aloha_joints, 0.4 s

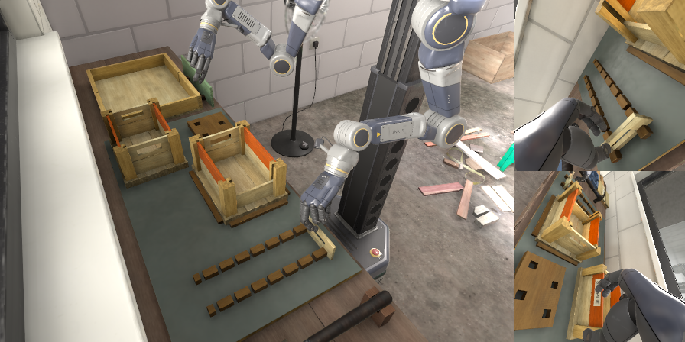R joints 53 26 -18 104 50 -103 -84, 455 -350 1027, 36 -19 -91, 46 89 0, 61, tips 15 9 124, 24 84 126, 6 84 125, -10 40 66, -22 39 60. L joints -34 -16 29 112 -15 -62 5, 399 277 874, 0 35 -94, -100 0 0, 19, tips 15 -30 124, 24 -65 125, 7 -63 125, -10 -40 66, -22 -39 59. Torso joints 678. Base. Camera 783 668 1550, -34 -65 -68, -88 48 -1
[-0.596, -0.287, 0.509, 1.952, -0.266, -1.083, 0.079, 0.20, 0.015, -0.030, 0.124, 0.024, -0.065, 0.125, 0.007, -0.063, 0.125, -0.010, -0.040, 0.066, -0.022, -0.039, 0.059, 0.923, 0.461, -0.307, 1.808, 0.864, -1.801, -1.461, 0.63, 0.015, 0.009, 0.124, 0.024, 0.084, 0.126, 0.006, 0.084, 0.125, -0.010, 0.040, 0.066, -0.022, 0.039, 0.060, 0.678, 0.000, 0.000, 0.000]

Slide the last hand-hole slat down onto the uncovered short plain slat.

[-0.606, -0.303, 0.499, 1.895, -0.286, -1.022, 0.125, 0.07, 0.015, -0.037, 0.124, 0.024, -0.059, 0.125, 0.007, -0.056, 0.125, -0.010, -0.040, 0.066, -0.021, -0.039, 0.059, 0.923, 0.461, -0.307, 1.808, 0.864, -1.801, -1.461, 0.63, 0.015, 0.009, 0.124, 0.024, 0.085, 0.126, 0.006, 0.084, 0.125, -0.010, 0.040, 0.066, -0.021, 0.039, 0.060, 0.678, 0.000, 0.000, 0.000]
